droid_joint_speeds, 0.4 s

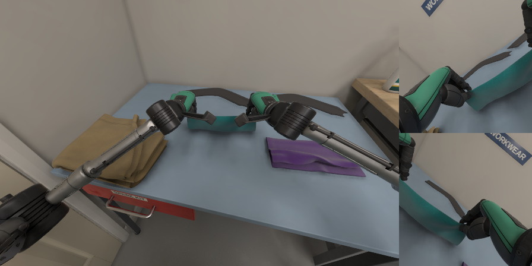R joints 68 44 -61 111 14 -59 59, 642 -96 905, 50 8 -86, 85 15 51, 0, tips 16 38 124, 22 52 126, 2 50 125, -13 47 122, -27 49 110. L joints 53 35 -44 113 5 -67 52, 637 110 902, 51 -4 -86, -86 4 -51, 0, tips 15 -38 124, 22 -52 126, 2 -49 125, -12 -47 122, -28 -49 109. Torso joints 172. Base. Head 8 30. Camera 185 13 1221, 73 12 -67, 14 -99 -3

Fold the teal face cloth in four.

[-0.21, 0.14, -0.07, 0.26, -0.43, 0.01, 0.27, 1.00, 0.000, 0.000, 0.000, 0.000, 0.000, 0.000, 0.000, 0.000, 0.000, 0.000, 0.000, 0.000, 0.000, 0.000, 0.000, -0.29, 0.12, -0.03, 0.25, -0.38, 0.09, 0.20, 1.00, 0.000, 0.000, 0.000, 0.000, 0.000, 0.000, 0.000, 0.000, 0.000, 0.000, 0.000, 0.000, 0.000, 0.000, 0.000, 0.002, 0.000, 0.000, 0.000, 0.00, 0.00]
